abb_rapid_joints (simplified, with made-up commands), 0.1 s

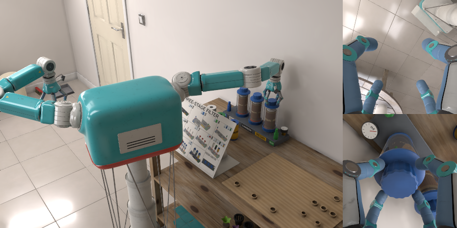R joints 110 136 -131 64 -78 79 109, 70 -813 227, 1 0 -100, 96 29 1, 57, tips 0 -35 123, 36 0 123, 0 35 123, -36 0 123. L joints 76 79 -53 125 -73 98 -31, 355 294 347, 0 0 -100, -9 -100 0, 80, tips 0 46 123, 47 0 123, 0 -47 123, -46 0 123. Torso joints 581. Base. Camera -1408 338 1259, 80 -30 -52, -38 -92 -5
T_ROB_R: MoveAbsJ [110.5,135.7,-130.9,64.4,-77.8,78.8,108.7], v10, fine, tool0;
T_ROB_R: g_MoveTo 57.3;
T_ROB_R: Set_thumb [0.0,-35.5,122.7];
T_ROB_R: Set_index [36.1,0.0,123.3];
T_ROB_R: Set_middle [0.0,35.2,122.6];
T_ROB_R: Set_ring [-35.5,0.0,123.5];
T_ROB_L: MoveAbsJ [76.1,79.4,-52.9,124.6,-73.4,98.3,-30.8], v10, fine, tool0;
T_ROB_L: g_MoveTo 79.7;
T_ROB_L: Set_thumb [0.0,46.3,122.9];
T_ROB_L: Set_index [46.6,0.0,123.0];
T_ROB_L: Set_middle [0.0,-46.8,122.8];
T_ROB_L: Set_ring [-46.0,0.0,122.7];
Set_torso [581.3];
Set_base [0.0,0.0,0.0];

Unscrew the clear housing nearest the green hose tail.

T_ROB_R: MoveAbsJ [110.1,135.1,-131.6,64.1,-76.8,78.5,132.0], v30, fine, tool0;
T_ROB_R: g_MoveTo 57.6;
T_ROB_R: Set_index [35.9,0.0,123.4];
T_ROB_R: Set_middle [0.0,34.7,122.5];
T_ROB_R: Set_ring [-35.4,0.0,123.5];
T_ROB_L: MoveAbsJ [75.9,79.4,-53.1,124.7,-73.6,98.1,-30.7], v10, fine, tool0;
T_ROB_L: Set_thumb [0.0,45.7,122.9];
T_ROB_L: Set_index [47.0,0.0,123.0];
T_ROB_L: Set_middle [0.0,-47.1,122.8];
T_ROB_L: Set_ring [-45.6,0.0,122.7];
Set_torso [582.7];
